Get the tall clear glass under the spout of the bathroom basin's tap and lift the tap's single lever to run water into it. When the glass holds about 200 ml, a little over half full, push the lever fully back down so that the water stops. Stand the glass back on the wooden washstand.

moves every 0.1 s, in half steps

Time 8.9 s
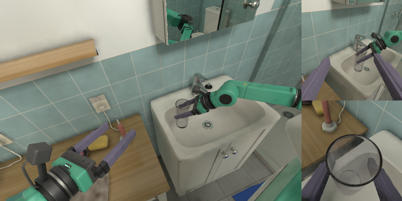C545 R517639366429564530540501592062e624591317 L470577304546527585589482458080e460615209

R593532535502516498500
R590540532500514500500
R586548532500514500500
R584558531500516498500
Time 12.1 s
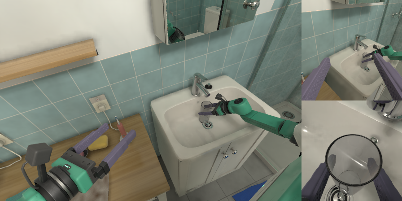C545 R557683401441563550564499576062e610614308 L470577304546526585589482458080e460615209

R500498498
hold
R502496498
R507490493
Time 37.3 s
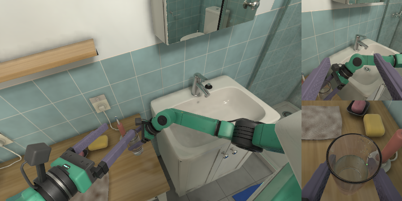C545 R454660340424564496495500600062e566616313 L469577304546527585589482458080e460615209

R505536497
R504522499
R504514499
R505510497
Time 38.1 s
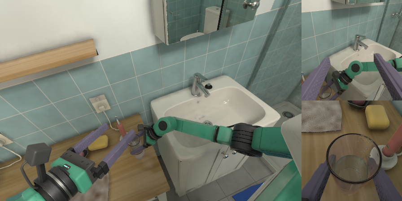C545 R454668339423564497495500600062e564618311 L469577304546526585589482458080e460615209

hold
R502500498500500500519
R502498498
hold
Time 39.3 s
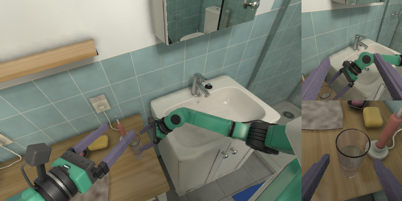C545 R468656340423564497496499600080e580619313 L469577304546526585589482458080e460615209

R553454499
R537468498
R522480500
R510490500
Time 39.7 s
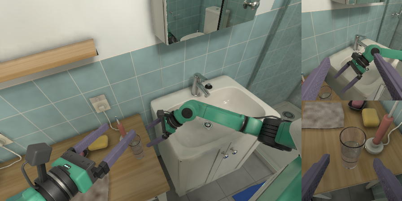C545 R477649340423564497495499600080e589617314 L470577304546526585589482458080e460615209

hold
hold
hold
hold
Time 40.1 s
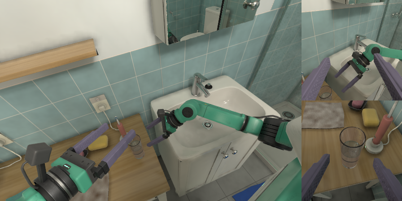C545 R477649341423564497495500600080e589617315 L469577304546526585589482458080e460615209

R502498500
hold
hold
hold
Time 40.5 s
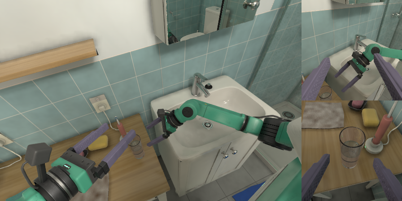C545 R477649341423564497495500600080e589617315 L469577304546526585589482458080e460615209

hold
hold
hold
hold
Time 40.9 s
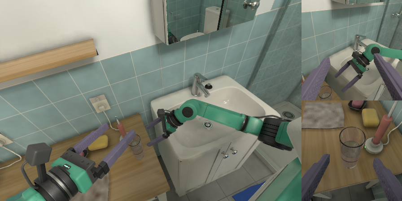C545 R477649341423564497495500600080e589617315 L469577304546526585589482458080e460615209

hold
hold
hold
hold
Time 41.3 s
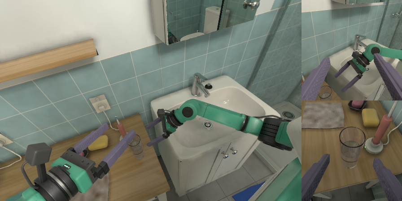C545 R477649341423564497495500600080e589617315 L469577304546526585589482458080e460615209

hold
hold
hold
hold
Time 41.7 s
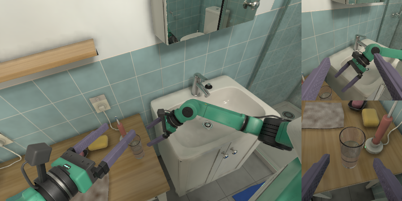C545 R477649341423564497495500600080e589617315 L469577304546526585589482458080e460615209

done
